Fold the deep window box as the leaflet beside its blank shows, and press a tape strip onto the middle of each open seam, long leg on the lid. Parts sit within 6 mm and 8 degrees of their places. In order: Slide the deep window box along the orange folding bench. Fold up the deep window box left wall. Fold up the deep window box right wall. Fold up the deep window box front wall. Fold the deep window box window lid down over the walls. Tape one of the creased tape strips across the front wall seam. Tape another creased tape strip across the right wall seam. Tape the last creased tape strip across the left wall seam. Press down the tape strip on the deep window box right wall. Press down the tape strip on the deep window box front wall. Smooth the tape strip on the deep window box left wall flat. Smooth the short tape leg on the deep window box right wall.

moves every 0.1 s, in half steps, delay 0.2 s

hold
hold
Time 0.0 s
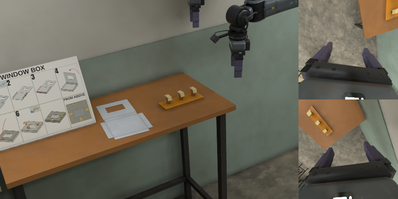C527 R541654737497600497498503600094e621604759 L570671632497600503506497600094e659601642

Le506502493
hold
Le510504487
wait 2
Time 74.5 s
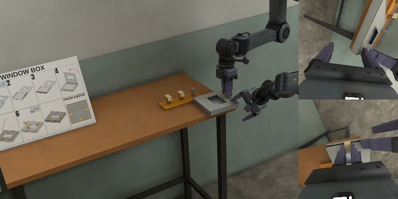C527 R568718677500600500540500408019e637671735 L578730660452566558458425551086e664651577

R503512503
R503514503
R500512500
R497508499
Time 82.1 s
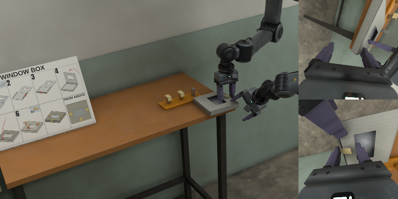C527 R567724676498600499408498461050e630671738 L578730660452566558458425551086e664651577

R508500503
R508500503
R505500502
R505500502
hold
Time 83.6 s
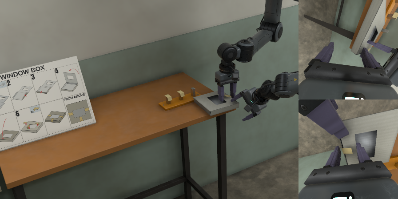C527 R568724677498600500407498462050e630671739 L578730660453566558458425551086e664651577

R493466499 L497498499
R477460502 L497498499
R455458507499498498500
R424466512499496498500 L500498500
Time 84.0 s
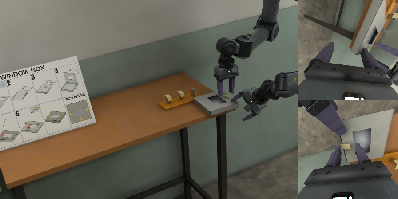C527 R566717677498600500408498462046e626670741 L578730660453567557457426552086e664651577

R404478515502496499500 L501498502
R391488516502496499500
R387496517500496500500 L501500502
R390500519500496500500
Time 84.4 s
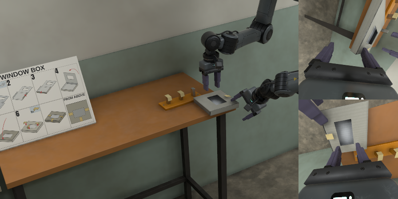C527 R549710680499600500409499459046e617670736 L578729661453567557457426552086e664651577

R393502520502496499500
R408506515500496500500 L502504499
R430508509500496500500 L502506499
R463508506
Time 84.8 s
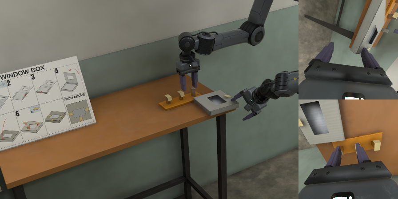C527 R524710684501600500410501457046e604666724 L578729661453567557457426552086e664651577

hold
R501502502
hold
L502504499
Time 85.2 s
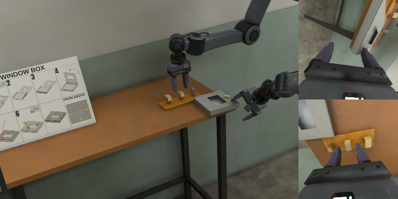C527 R518711685501600500411501455046e598663719 L578730661452567557457426551086e664651577

R500502500
R499510503
R500518504
R502518504
R501514502
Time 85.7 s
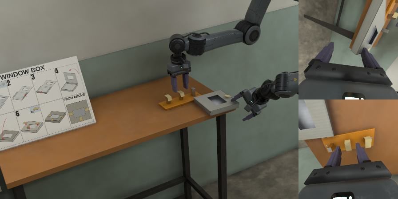C527 R517712685500600500410500455046e598663719 L578730661452567558458425551086e664651577

hold
R500502500
hold
hold
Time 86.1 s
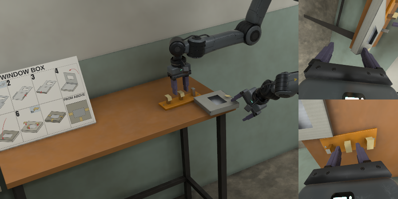C527 R517715686501600500411501455046e599664718 L578730661452567558458425551086e664651577

R500500500500500500470
hold
hold
hold
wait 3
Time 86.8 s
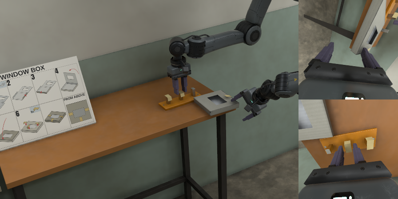C527 R517715686500600500411501455023e599664718 L578730661452566558458425551086e664651577

hold
R502500499500500500497
hold
hold
R501500502
R501500502500500500497
R500500500500500500497
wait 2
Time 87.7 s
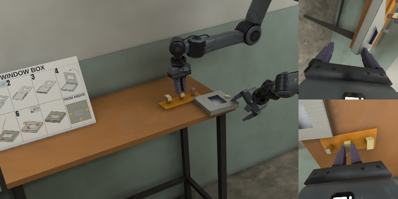C527 R517715685500600500411500455019e599664718 L578730661452566558458425551086e664651577

hold
R500492500
R500484500
R501474502
R503470501501496502500
R508480499502480505500
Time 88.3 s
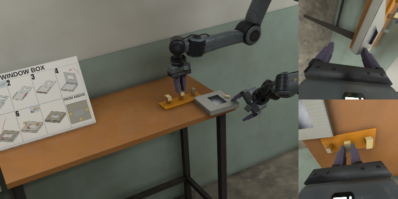C527 R517713686500600500410500455019e599663720 L578730661452566558458425551086e664651577

R515494500503460507500
R522502501505442506500
R525502502505428506500
R529500500507422506500
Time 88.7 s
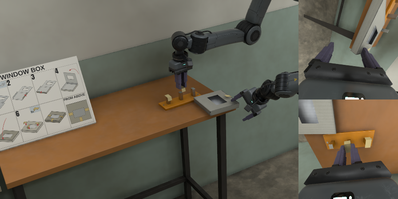C527 R519709685497600501419498442019e601665722 L578730661452566558458425551086e664651577

R529500502508422503500
R529500500508422503500
R529502500507424501500
R529504500509424500500
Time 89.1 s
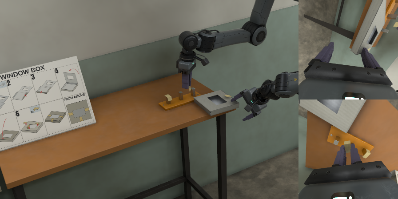C527 R525709686491600503464500407019e608668727 L578730661452566558458425551086e664651577

R527504501511424500500
R527506501510424498500
R529508500507424497500
R529508500507424497500
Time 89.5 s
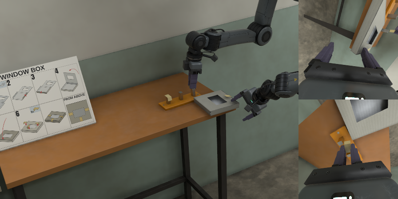C527 R531710686488599504522507403019e615669729 L578730661452566558458425551086e664651577

R529512502508424494500
R529512500508422494500
R529514500506422495500
R529514500506424493500
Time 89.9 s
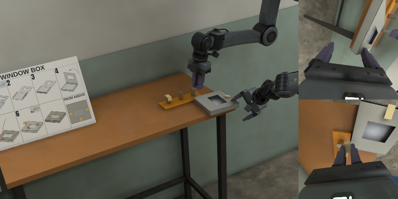C527 R538712686489599503578510438019e623671728 L578730661452566558458425551086e664651577

R529516500505424491500
R529516500503422492500
R527514501503424492500
R522512501500436491500
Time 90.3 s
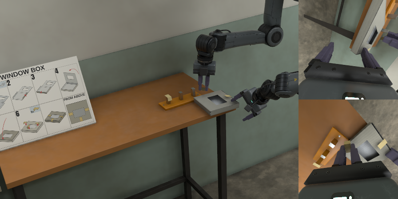C527 R544715686492600502599508486019e627671725 L578730661452566558458425551086e664651577

R518510501500452489500
R511506500499474492500e502496471
Re500498485
R500500500500498500500
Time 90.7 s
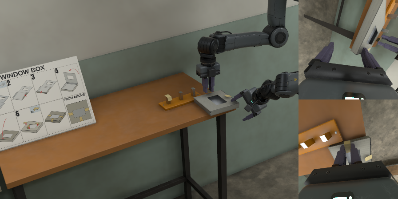C527 R549718686499600500594501535019e630670719 L578730661452566558458425551086e664651577

R501500502
hold
R501506502
R501514502500502500500
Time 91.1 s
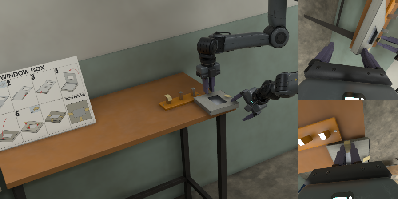C527 R549718686500600500592500539019e630670718 L578730661452566558458425551086e664651577

R503516501
R502512499
R501508497
hold
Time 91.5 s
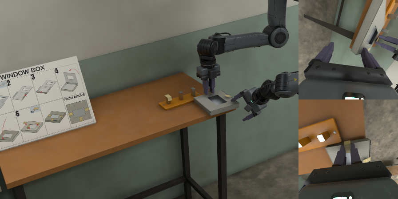C527 R550720686500600500592500538019e630670719 L578730661452566558458425551086e664651577

hold
R500500500
hold
hold
R500500500500500500531
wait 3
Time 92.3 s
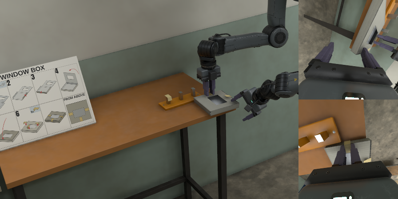C527 R550721686500600500592500538019e630671720 L578730661452566558458425551086e664651577

hold
hold
hold
hold
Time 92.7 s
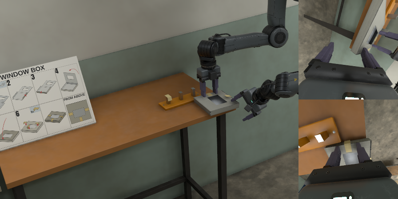C527 R550721686500600500592500538050e630671720 L578730661452566558458425551086e664651577

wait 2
R500496500
R500488500
R502486499500512500500
R502492499499536498500
R502498499498562496500
R500498500498584495500
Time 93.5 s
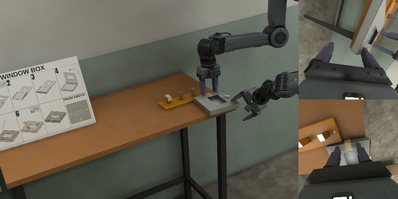C527 R550719686500600500594500534050e630670719 L578730661452566558458425551086e664651577

R500498500498594495500
R502498499498596495500
R502498499498596495500
R500498500498596495500
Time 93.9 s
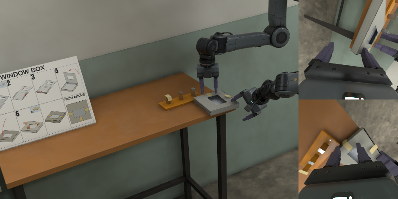C527 R550719686503600497597497476050e631670719 L578730661452566558458425551086e664651577

R500498500498588495500
R500498500498572496500
R501510497499546498500
R500532496499520498500
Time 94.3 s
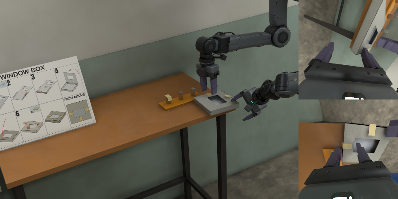C527 R550718686503600492551492414050e633671721 L578730661452566558458425551086e664651577

R501536497
R502518499
hold
hold
